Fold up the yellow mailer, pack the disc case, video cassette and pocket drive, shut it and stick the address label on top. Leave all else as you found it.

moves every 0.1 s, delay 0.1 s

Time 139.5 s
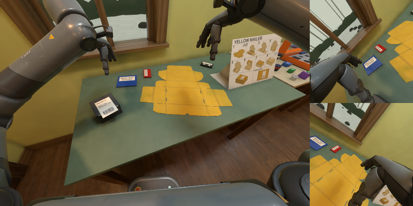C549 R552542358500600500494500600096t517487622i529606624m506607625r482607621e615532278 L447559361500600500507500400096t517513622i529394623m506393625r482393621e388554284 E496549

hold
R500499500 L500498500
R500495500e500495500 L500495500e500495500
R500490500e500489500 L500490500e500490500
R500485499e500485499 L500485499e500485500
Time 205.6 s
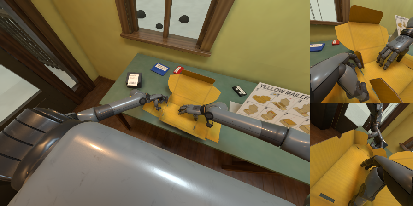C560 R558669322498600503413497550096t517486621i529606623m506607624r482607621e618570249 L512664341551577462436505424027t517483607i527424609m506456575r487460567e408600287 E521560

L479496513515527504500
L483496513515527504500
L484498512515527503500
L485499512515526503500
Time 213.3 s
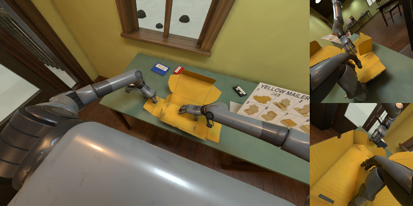C560 R558669322497600504413496550096t517485620i529606623m506606625r482607621e618570248 L492662350512599495411513543028t518484607i527424609m506456575r487460567e411591304 E521560

Rm500498502 L523495491
Rt498507501 L522499491
Rt498507502m500497501 L521502492t499500500
L514504495t500502501
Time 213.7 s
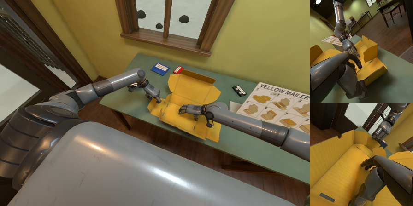C560 R558669322498600504413496549096t517486621i529606623m506608625r482607621e618570249 L499656347512599495411513543021t517478605i527424609m506456575r487460567e411590306 E521560

R501518497 L507506499t500504502
R502518497 Lt500504502
Rt498507501 L501501502t500503502
Lt500503501
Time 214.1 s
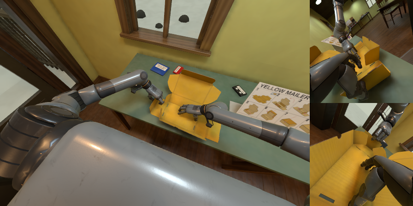C560 R557669322498600503413496549096t517486621i529606623m506607624r482607621e618570249 L502656344513599494411514543025t517481606i527424609m506456575r487460567e412591305 E521560

hold
L503503502t501500500i500503500
Rt498507502 L510506498500499502500i499508500
L517509495501499503500t501498500i500501499m500501499
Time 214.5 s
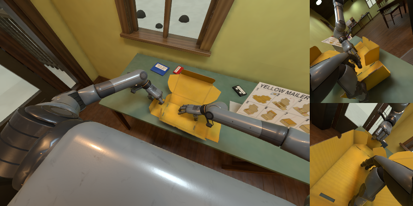C560 R558669322498600503413497549096t517486621i529606623m506608624r482607621e617570249 L502656344513599494411514543027t517484607i527425609m506456575r487460567e412591305 E521560

L521511493500500500500t501492499i500505498m500501497r500500498
Rt498507501 L521512493498500496500t501486497i500509495r500500497
L517514495497500494500t501482496i499514494m500500497r500500497
Rt498507501 L513515497497500494500t501489498i500507498m500500497r500500497
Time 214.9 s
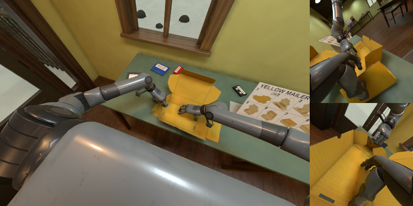C560 R558669322498600503413497550096t517485621i529606623m506607624r482607621e617570249 L509660341513599494411515543017t518478607i526433607m506457573r487460565e416595305 E521560

L507513499498500496500t500493499i499504500m500500497r500500497
L501508502499500499500t500495500i500503501m500500497r500500497
L493498507501500504500t500494499i499506500m500500497r500500497
L487491510503500507500t499507503i501493505m500500506r500500503
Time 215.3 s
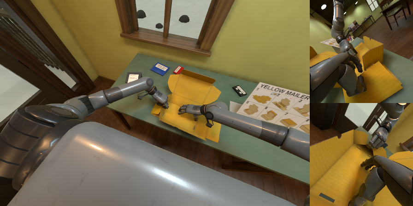C560 R558669322498600503413497549096t517486621i529606623m506607624r482607621e617570249 L513664339519598491412521542000t518466604i525442604m506456569r487460561e419598304 E521560

L490494508t499511504m500500506r500500506
Lt499509503i501490504
Li500496501
L501502503i500499500
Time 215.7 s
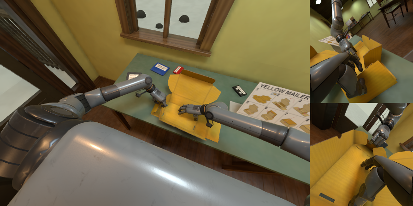C560 R558669322498600503413497549096t517486621i529606623m506607624r482607621e617570249 L508661341513599494411515543011t517473607i526435609m506457574r487460566e416595305 E521560

Li500502500
hold
L494501506500500502500i500505500
L481500511502500504500i500505500
L480501511502500504500i499506499
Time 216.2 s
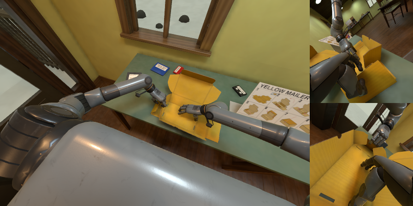C560 R558669322498600503413497549096t517486621i529606623m506607624r482607621e617570249 L507661342512599494411513543011t517473608i526436609m506456574r487460566e416594305 E521560

L489503506500500503500i499506500m500500501
Rm500496503 Li500505500
Li500505500
Li500505500
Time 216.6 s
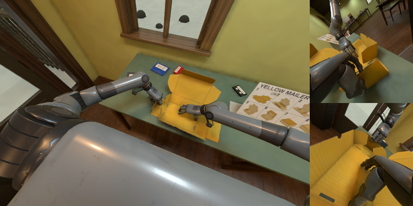C560 R558669322498600503413497549096t517486621i529606623m506607624r482607621e617570249 L502660344508600497410509543007t517473608i525443609m506456573r487460566e413592305 E521560

R501518497 Li500505500
Rm500496502 Lt501493498i500505497m500500501r500500499
Lt502483494i499512491m500500499r500500497
Lt503476489i499518485m500500497
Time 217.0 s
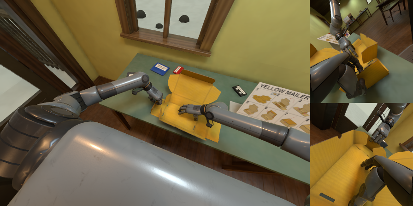C560 R558669322498600503413496549096t517486621i529606623m506607625r482607621e617570249 L501660344508600497410509543002t517472607i524449609m506456573r487460566e413592305 E521560

Lt503477488i499517486m500500497r500500497
Lt504476487i499519485m500500497r500500497
Rm500496501 Lm500500497
Lm500500497r500500497
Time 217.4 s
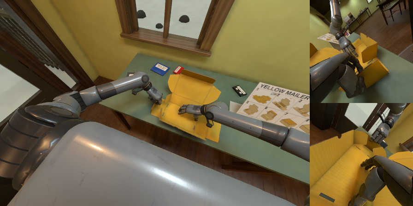C560 R558669322498600503413496549096t517486621i529606623m506607625r482607621e618570249 L501660344508600497410509542000t518467607i524451607m506456569r487460562e413592305 E521560

Lm500500497
Lm500500497r500499497
L501500501501501504500e499495505
Rm500495502 L502494501504501510500
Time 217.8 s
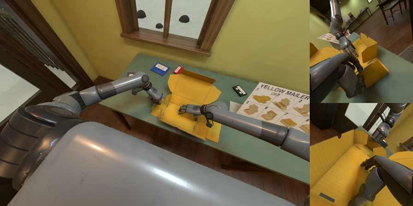C560 R558669322498600503413497549096t517486621i529606623m506608624r482607621e618570249 L501660344508600497410508542000t518467607i524451608m506456565r487460559e413592305 E521560

L507484499505502511500t504476485i499519483m500499499r500499499
L513476496505502510500
L521474492504501509500
L530475487503501508500
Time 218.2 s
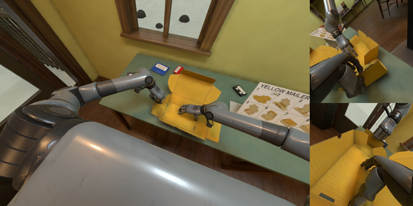C560 R558668321498600503413497549096t517486621i529606623m506607624r482607621e618570249 L503653343493600504410492542000t518467608i524452608m506455564r487458557e413588309 E521560

Rm500495503 L540481483504501509500
L548489479504501510500
L548499479503501508500
L542508482501502505500
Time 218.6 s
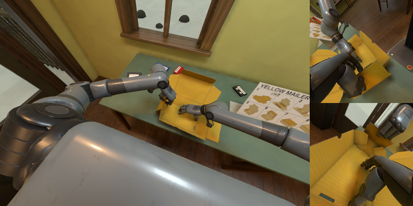C560 R558668322498600503413497549096t517486621i529606623m506607624r482607621e618570249 L518643336479597511412476541000t518467608i524451609m506455564r487458557e426589316 E521560

L532513486500502502500
L524514490t504477486i499522479r500499499
L517514493498501499500
L513512496497501498500
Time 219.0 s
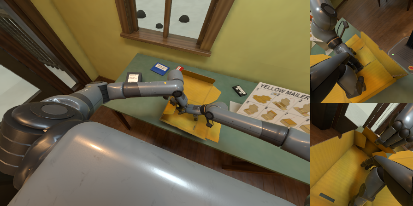C560 R558668322498600503413497549096t517486621i529606623m506607625r482607621e617570249 L532646329473595514414470540000t518467606i524448610m506455564r487458557e439592318 E521560

L509509497t504477489
L506506499
Li499524477
hold
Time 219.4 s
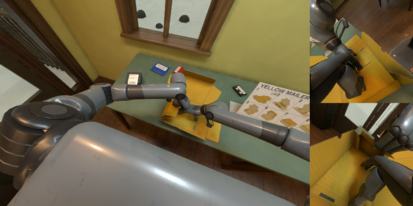C560 R558668322498600503413497549096t517486621i529606623m506607625r482607621e618570249 L535649328474596513413471540000t517467606i524448611m506455564r486457556e442593318 E521560

hold
hold
Lt503478490i498523479
Rm500494502 L501504502t501489496i499513490
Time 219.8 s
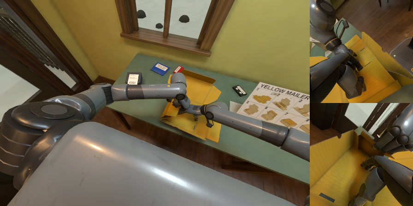C560 R558668322498600503413497549096t517486621i529606623m506607625r482607621e618570249 L535649328474596513413471540000t517467605i524448611m506455564r486457556e442593318 E521560

R501517497 L500504502t500501500i500501500
R501516497 L498503503i500499500
L496501504498501499500t500502500i500499500
R501515497 L495496505t500502500i500499499
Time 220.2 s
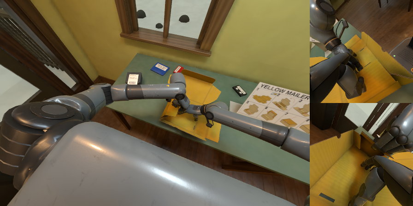C560 R558668321498600503413497549096t517486621i529606623m506607625r482607621e617570248 L535649328475596513413472541001t517469606i524446612m506455564r486457556e441593317 E521560

L493490505t500503500i500498499
R501514497 L490479506499495498500t500509501i501487498m500501504r500502504
R501512497 L489470507499489496500t501515502i502482498m500502507r500501505
R502505496 L491474505499481493500t500518506i502481498m500502508r500501505
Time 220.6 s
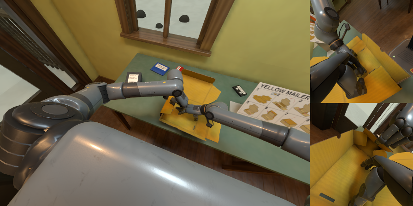C560 R557668321498600503413497549096t517486621i529606623m506608625r482607621e617570248 L531643329477597511411474539008t517473606i525442611m506455565r486458557e436592317 E521560

R503496496 L493483502499474491500t500516513i502483505m500500506r500501506
R502483497 L494488499499471490500t500510513i501488507m500499504r500501505
R502472497499501499500t501498501m500498500 L495490497499470489500t500504506i501492506r500501504
R504470490499513499500t502497501m500504499e510492474 L495491496500470489500t500500499i500497503m500500502
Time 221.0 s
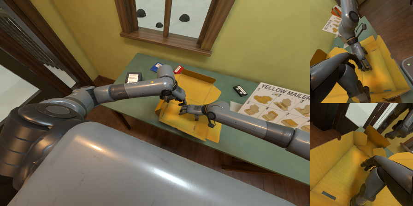C560 R558665319498600501413498549096t515492622i529606623m506602626r482607621e619567245 L528634328487599503401486505039t517493618i527419614m506457573r487459565e425593310 E521560

R506472483498525500500t502496500m500505498e511502455 L495492497500472490500t500498496m500500501
R507473479498531500500 L498495498500483494500t500498496
R508473479498533500500 L500500499500494498500
R508474480499532500500
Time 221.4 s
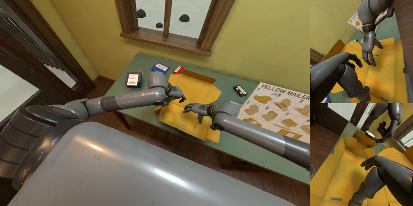C560 R561652313500600499432501574096t517488622i529606623m506606625r482607621e623566230 L526630328500600500405500467039t517492616i527416617m506456575r487460566e419600300 E521560

R507476482499529500500
R504485489499519500500
R502495496
hold
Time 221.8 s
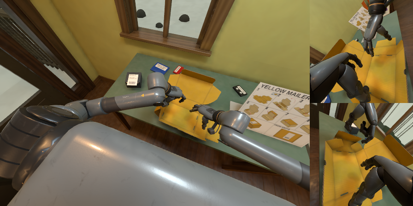C560 R563642306499600497467502594096t517487622i529606623m506607625r482607621e623567214 L526630328500600500406500467039t518491615i527416617m506456575r487460566e418600299 E521560

hold
hold
hold
R499500499 L500499498
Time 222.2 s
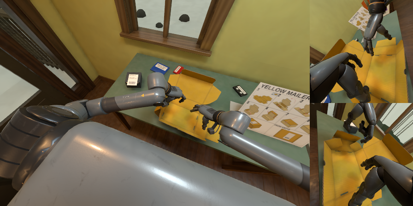C560 R563642305499600497468502595096t517487622i529606623m506607625r482607621e623567214 L526631327500600500406500467039t518491615i527416617m506456575r487460566e418600299 E521560

R499501499 L499499497
L499500497
hold
hold
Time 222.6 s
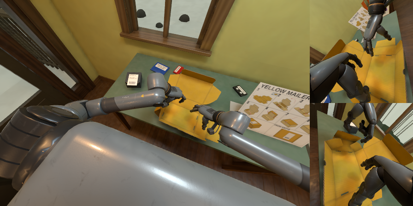C560 R563642305499600497468502595096t517487622i529606623m506607625r482607621e623567214 L526630327500600500406500467039t518491615i527416617m506456575r487460566e418600299 E521560

L500500500
hold
Lt499501501i500499501m500500501
Lt499505504i500494504m500499511r500501505
Lt499512507i501486507m500490531r500497526
Lt500517506i501483506m500462546r498471550
Lt501515503i501487502m500440537r496443548
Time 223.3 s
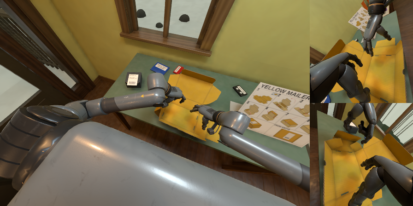C560 R563642305499600497468502595096t517487622i529606623m506607625r482607621e623567214 L526630327500600500406500467048t516497620i528408622m506456588r487462575e418600299 E521560

Lm500448517r495443527
Lt500504499i500497499m500474501r497465506
Lm500490499r498484498
Lr499490498
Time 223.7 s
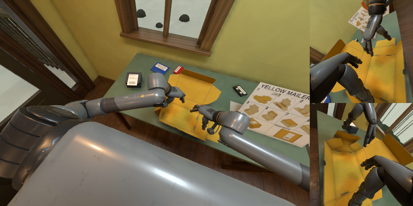C560 R563642305499600497468502595096t517487622i529606623m506607625r482607621e623567214 L526630327500600500406500467096t517512622i529395624m506397625r483403623e418600299 E521560

Lm500497500
Rm500499500
Rm500481499r501492501
Rm500456486r504460495
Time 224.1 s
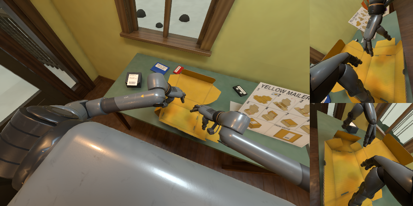C560 R563642305499600497468502595096t517487622i529606623m506607625r482607621e623567214 L526630327500600500406500467096t517513622i529396624m506393625r482393621e418600299 E521560

Ri500499500m500444464r505437469
Rm500458457r504446452
Rm500482469r501475453
Rm500495486
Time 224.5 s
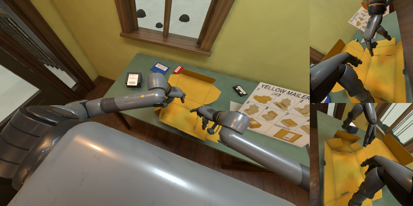C560 R563642305499600497468502595073t517487622i529605624m506548592r487545594e623567214 L526630327500600500406500467096t517513622i529396624m506393625r482393621e418600299 E521560

Rm500499494r500500491
Rm500500496r500500497
Rm500500497
R501500499500501500500t500502501i499492502 L501500500500502500500t500491502i500502501m500503500r500503500
